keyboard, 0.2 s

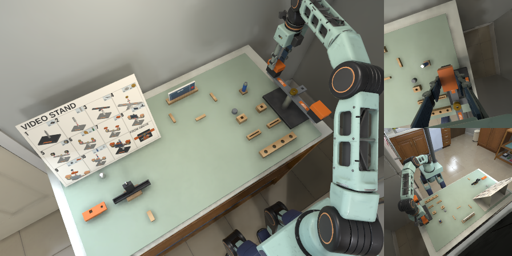R 354 793 733, -2 100 -1, 87 2 50, 40. Base. Camera 987, 0 88 47, 100 0 0

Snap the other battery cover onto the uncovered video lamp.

> f5 x10
